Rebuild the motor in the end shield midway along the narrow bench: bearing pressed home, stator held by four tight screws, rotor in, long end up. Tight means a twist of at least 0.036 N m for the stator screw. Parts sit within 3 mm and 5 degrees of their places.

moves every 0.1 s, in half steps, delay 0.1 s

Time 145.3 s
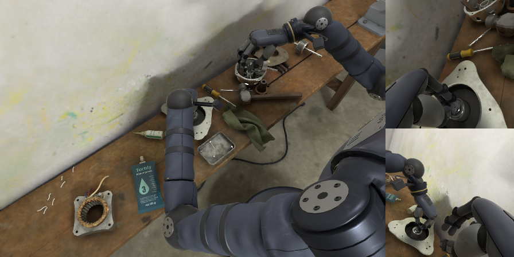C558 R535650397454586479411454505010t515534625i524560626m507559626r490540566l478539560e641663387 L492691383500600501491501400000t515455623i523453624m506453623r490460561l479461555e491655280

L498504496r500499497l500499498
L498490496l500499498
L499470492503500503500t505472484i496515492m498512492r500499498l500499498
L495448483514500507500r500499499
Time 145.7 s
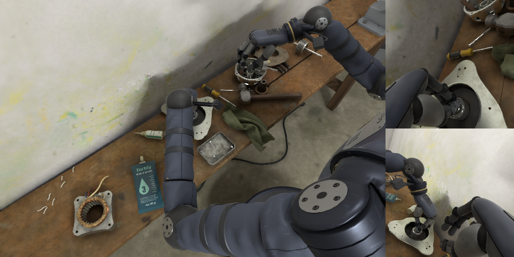C558 R535650398454587479411454505010t515534625i524560626m507559626r490540566l478539560e641663388 L492690383500600500491500400000t515454623i523451625m506453623r490459558l479460553e490654279

L493446473519500509500t504471484r499499499l500499499
L490454472520500511500t505470483i496518492m498513492r499498499
L493472479514500507500i496518491
L497488493508500503500t504472484i496517492
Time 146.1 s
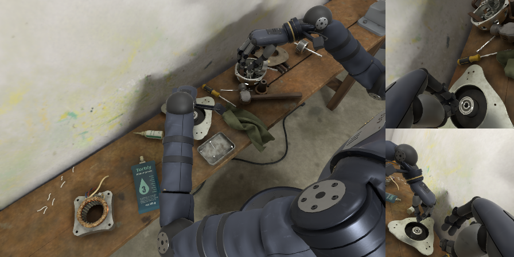C558 R535650397454587479411454505010t515534625i524560626m507559626r490540566l478539560e641663388 L490680378493599513491513401000t515454623i523450625m506453623r490458556l478459551e488654270

L500498500t504474486i496514493m499511493
Lt504473485i495514493m499512493
Lt504472484m499512492
Lt505469481i495517491m499514491
L495498493500498500500t504472484i494515492m499512492
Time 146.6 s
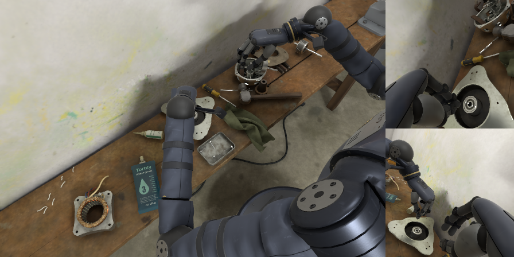C558 R535650397454587479411454505010t515534625i524560626m507559626r490540566l478539560e641663388 L490679378492598515491515401000t515453622i525451625m505452624r490457556l478459551e488654269

L477490473503490501500t501495498i499496501m501492501r500501502l500500501
L459484450508480503500t499536505i501464504m502460505r500501504l501502506
L446478430511474506500t499553503i500447500m502448503r500502505l500502504
L438476420511470506500t499556500i499454498m500458501l500501503
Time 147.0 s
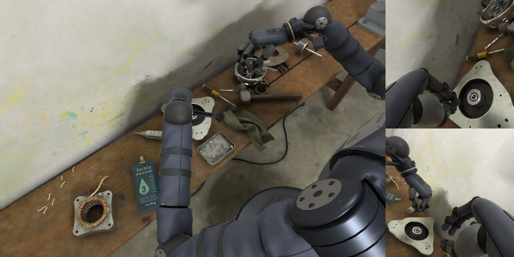C558 R535650397454586479411454505010t515534625i524560626m507559626r490540566l478539560e641663388 L484677370489598518501518402021t515467626i526432629m507430628r490458559l478460555e488652258

L434474417511468506500i498474495m498475496r500500502l500500502
L435474419511468506500r500500502
L435474419511468506500r500500502
L432478418511468506500m500498500r500500502l501500502
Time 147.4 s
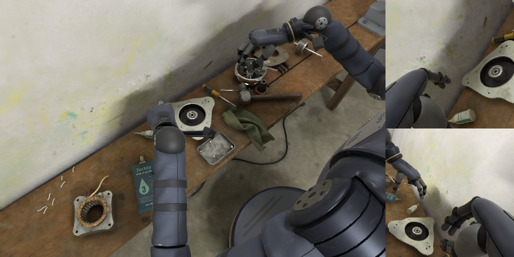C558 R535650397454586479411454505010t515534625i524560626m507559626r490540566l478539560e641663388 L470671353480595523522528407096t515511623i524395624m506395625r490459563l478460557e490647238

L432482418508468503500r500500502
L432488418504466498500r500500502
L430498419499466492500e514476452
L429506420494468487500r500501501e508476464
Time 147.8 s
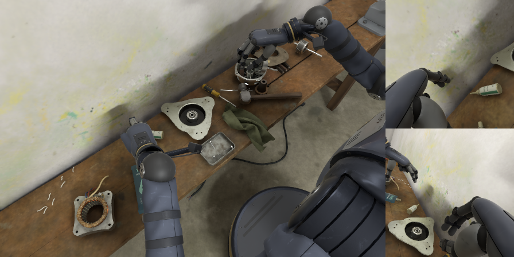C558 R535650397454586479411454505010t515534625i524560626m507559626r490540566l478539560e641663388 L455667335474594522544532416096t515512623i524394624m506393625r490459565l479460559e494641224

L430512423490468482500e501474471
L433516424490468481500e496472480
L434518426490468481500
L434518426490470481500
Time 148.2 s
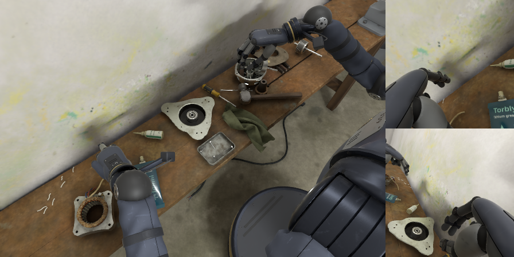C558 R535650397454587479411454505010t515534625i524560626m507559626r490540566l478539560e641663388 L440670318483598512566520428096t515512623i524394624m506393625r490460566l479460559e494636219

L434516426490470481500
L434516428490470481500
L443514437493474483500
L458510453494480487500
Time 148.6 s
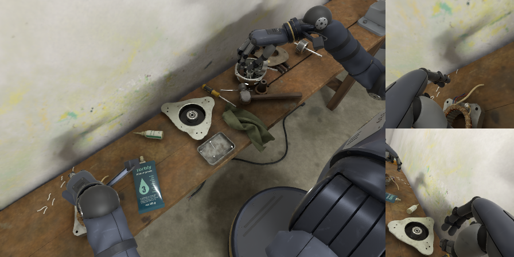C558 R535650397454587479411454505010t515534625i524560626m507559626r490540566l478539560e641663387 L427674302496600502583505444096t515512623i524394624m506393625r490460566l479460559e491631218

L479504476
hold
L500500500
R500500500
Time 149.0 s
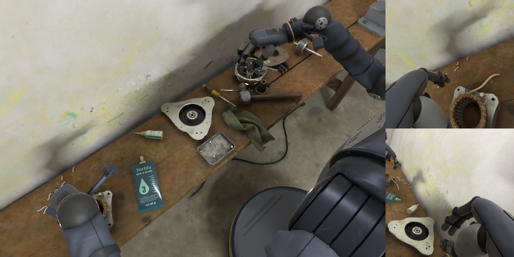C558 R535650397454587479411454505010t515534625i524560626m507559626r490540566l478539560e641663388 L423675297500600501586500449096t515512623i524394624m506393625r490460566l479460559e491631219

L500504500
L502518499
L503532501
L502538499
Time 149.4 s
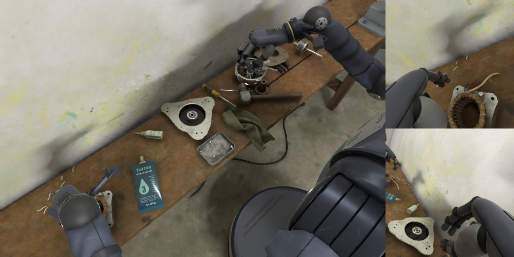C558 R535650397454587479411454505010t515534625i524560626m507559626r490540566l478539560e641663387 L423678297500600500586500449096t515512623i524394624m506393625r490460566l479460559e491632219

L500534500
L500530500
L500524500
L500522500
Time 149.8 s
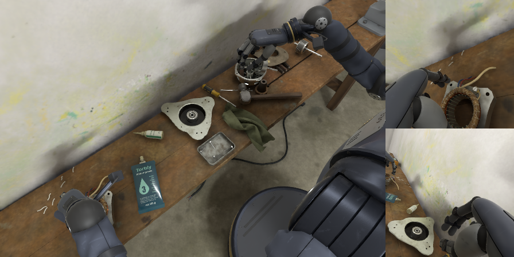C558 R535650397454587479411454505010t515534625i524560626m507559626r490540566l478539560e641663387 L423685297500600500586500449096t515512623i524394624m506393625r490460566l479460559e493635220

L500518500
hold
L500502500
hold
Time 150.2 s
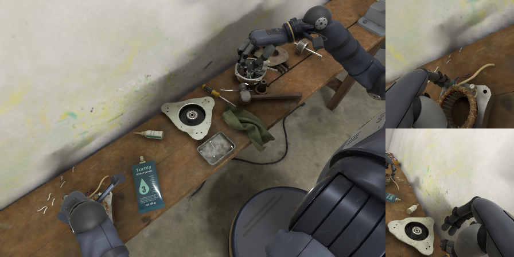C558 R535650397454587479411454505010t515534625i524560626m507559626r490540566l478539560e641663387 L423688297500600501586500449096t515512623i524394624m506393625r490460566l479460559e493636220

hold
Lt500495501i500509501m500505500
hold
Li500507501m500505500
Lt500494500i500506500m500505500
Lt500494500i500505500m500505500
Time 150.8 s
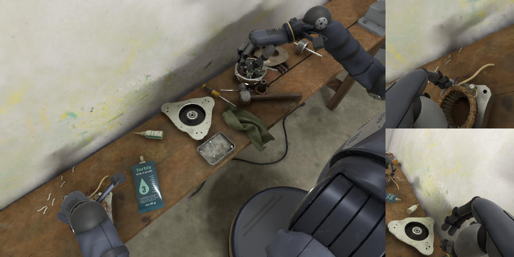C558 R535650397454587479411454505010t515534625i524560626m507559626r490540566l478539560e641663387 L423688297500600501586500449089t515506624i524404625m506400625r490460566l479460559e493636220

Lt500494500i500505500m500505500
Lt500499500i500499500m500505500
Lm500505500
Lt500500501m500505500
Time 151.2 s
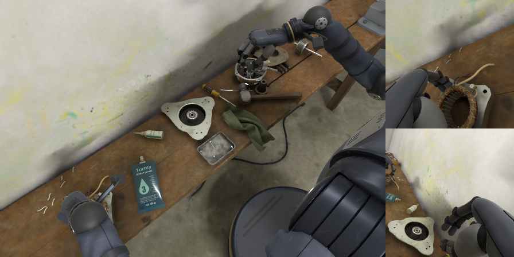C558 R535650397454587479411454505010t515534625i524560626m507559626r490540566l478539560e641663387 L423688297500600501586500449083t515504624i524405625m506406625r490460566l479460559e493636220

Lt500495501i500502500m500501500
Lt501478501i499510501m500508500r500499499l500500499
Lt502462498i499518500m500515498r500500497l500500497
Lt503455495i499522500m500521497
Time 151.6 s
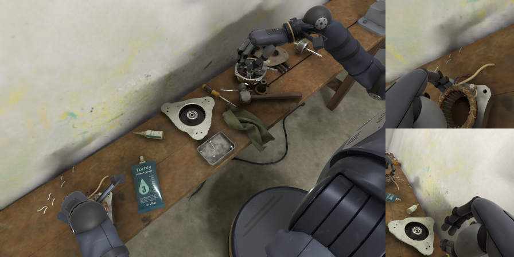C558 R535650397454587479411454505010t515534625i524560626m507559626r490540566l478539560e641663387 L423688297500600500586500449079t514501624i524407625m506407625r490460565l479460558e493636220

L498492501r500500497
L498474501i498522500m500521497r500500497l501499498
L499452503l501499498
L501430502i498523500r500500497l501499498
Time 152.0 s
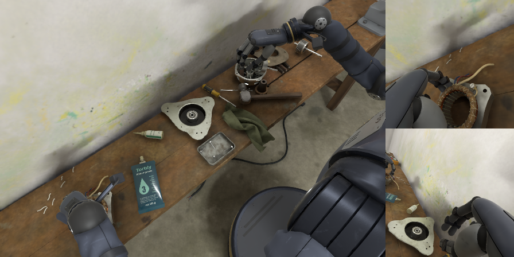C558 R534650397455587479411455505010t515534625i524560626m507559626r490540566l478539560e641663388 L423684297500600500586500449078t515500625i524406625m506407625r490460561l479460555e492635220

L506418504500500500500
L512418512r500499497l500500498
L521428528
L541450550
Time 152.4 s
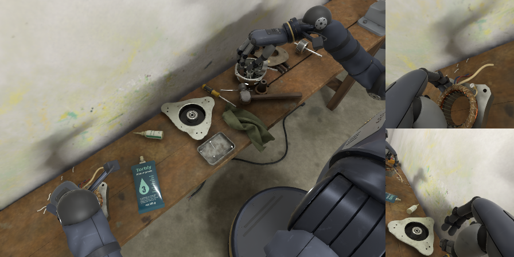C558 R535650397455587479411455505010t515534625i524560626m507559626r490540566l478539560e641663388 L425669300500600500586500449078t515500625i524406625m506407625r490459558l479459553e489629219

L558470569r500499498l500499498
L567484580
L568490582500502500500
L569492584t501457494r500498499
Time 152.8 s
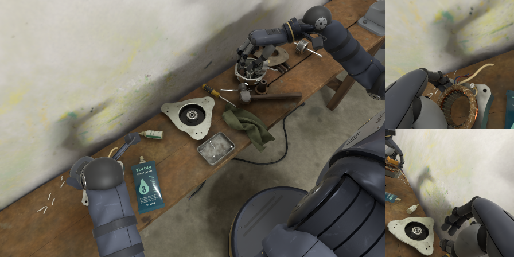C558 R535650397455587479411455505010t515534625i524560626m507559626r490540566l478539560e641663388 L438666316500600500586500449078t515500625i524406625m506407625r490459556l478458551e485634228

L569492584502502499500
L569492584
L570492583
L570492583
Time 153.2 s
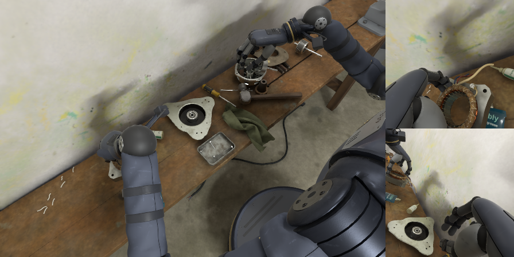C558 R535650397455587479411455505010t515534625i524560626m507559626r490540566l478539560e641663388 L452666334500600500585500448078t515500625i524407625m506407625r490457556l478458551e484644245

L570492581502502499500
L570492581
L568492582500502500500
L568492582
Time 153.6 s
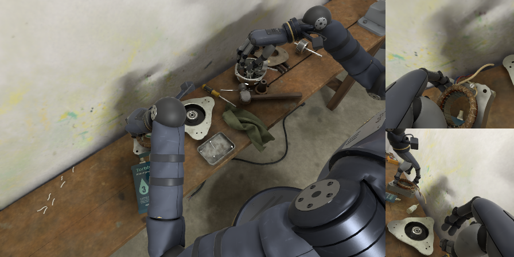C558 R535650397455587479411455505010t515534625i524560626m507559626r490540566l478539560e641663388 L467666352500600500585500447078t515500625i524406625m506407625r490457556l478458551e486651264

L568492582500502500500
L570492583
L570492581
L570494581503502501500
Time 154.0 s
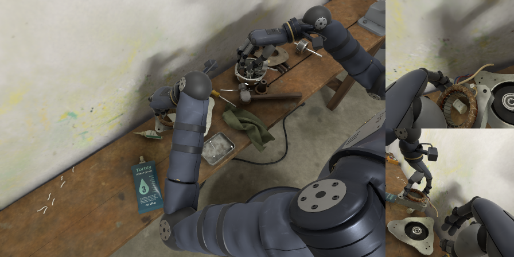C558 R535650398455587479411455505010t515534625i524560626m507559626r490540566l478539560e641663388 L481666370500600500584500446078t515500625i524407625m506407625r490457556l478458551e491654285

L563498575
L549516558e524500551
L530530535
L514538513
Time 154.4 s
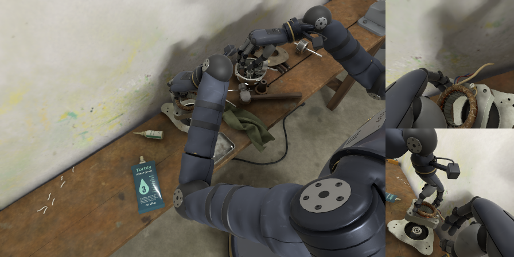C558 R535650398454587479411455505010t515534625i524560626m507559626r490540566l478539560e641663388 L491670383500600501584501446078t515500625i524407625m506407625r490457556l478458551e497655296

L505536502
L502534499
L502528499
hold
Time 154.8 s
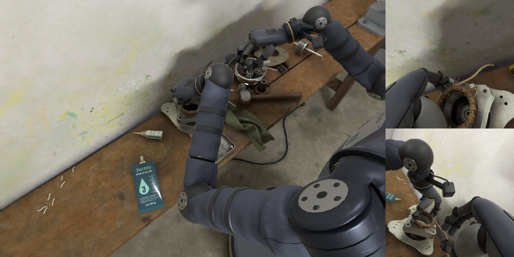C558 R535650398454587479411455505010t515534625i524560626m507559626r490540566l478539560e641663388 L492679383500600501584500446078t515500625i524407626m506407625r490457556l478458551e499657294

L501498497
hold
Lt503458495m500522497
hold
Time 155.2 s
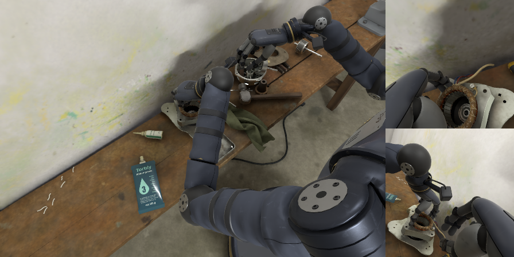C558 R535650398454587479411455505010t515534625i524560626m507559626r490540566l478539560e641663387 L492680383500600501584501446078t515500625i524407626m506407625r490457556l478458551e499658293

hold
hold
L501490497
hold
hold
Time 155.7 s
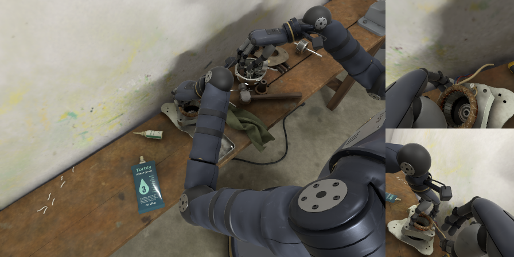C558 R535650398454587479411455505010t515534625i524560626m507559626r490540566l478539560e641663387 L492679383500600501584501446078t515500625i524407626m506407625r490457556l478458551e499658293

hold
L501500497502502499500
L501508497
L501512497
L501510497502500499500
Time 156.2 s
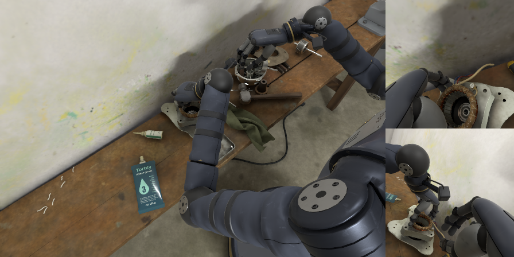C558 R535650398454587479411455505010t515534625i524560626m507559626r490540566l478539560e641663387 L492681383500600502583501445078t515500625i524407626m506407625r490457556l478458551e499659292

L502504499
L500496500
hold
hold
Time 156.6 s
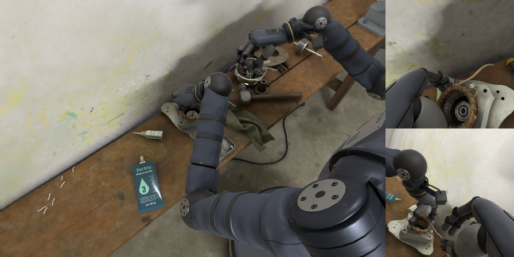C558 R535650398454587479411455505010t515534625i524560626m507559626r490540566l478539560e641663387 L492683383501600502583500445078t515500625i524407626m506407625r490457556l478458551e500659291

L502496499
L502498499
L502498499
hold
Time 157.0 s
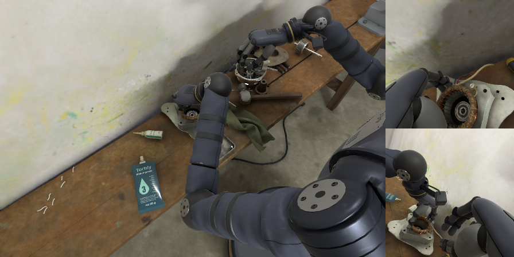C558 R535650398454587479411455505010t515534625i524560626m507559626r490540566l478539560e641663388 L492684383501600502584501445078t515500625i524407626m506407625r490457556l478458551e500659291

hold
L502498499t501468498i498517500m500516499
Lt500489501i499506501m500506500
Lt500501500i500499500m500499500
Lt500502500i500498500m500498500
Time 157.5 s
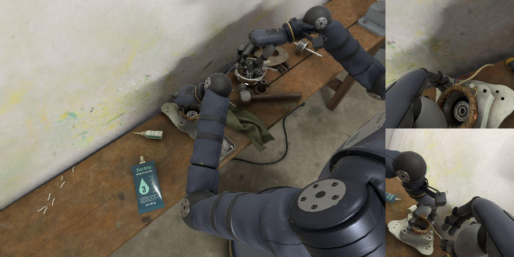C558 R535650397454587479411454505010t515534625i524560626m507559626r490540566l478539560e641663387 L492684383501600503584501445080t515501624i524406626m506406626r490457556l478458551e500659291

Lt500503500i500497500m500497500
L501500497t500503500i500496500m500496500
Lt500507500i500496501m500492500r500502504l500501504
Li500496500m500494500l500501503
